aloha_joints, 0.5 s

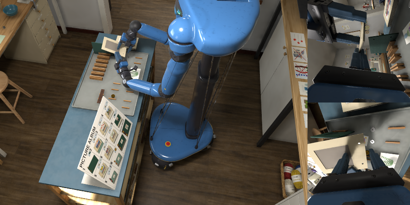R joints -1 -12 127 0 -91 -89, 435 -210 141, 41 0 -91, -91 0 -41, 62. L joints -30 3 67 129 -45 -64, 473 -156 145, 43 -89 19, 41 1 -91, 3. Torso joints 802. Base. Camera 155 1089 1510, 3 -54 -84, -100 -6 1
[-0.529, 0.057, 1.172, 2.254, -0.789, -1.113, 0.03, -0.019, -0.214, 2.223, -0.005, -1.581, -1.552, 0.66, 0.802, 0.000, 0.000, 0.000]

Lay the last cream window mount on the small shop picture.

[-0.529, 0.058, 1.171, 2.256, -0.792, -1.114, 0.00, -0.019, -0.212, 2.220, -0.004, -1.580, -1.553, 0.41, 0.802, 0.000, 0.000, 0.000]
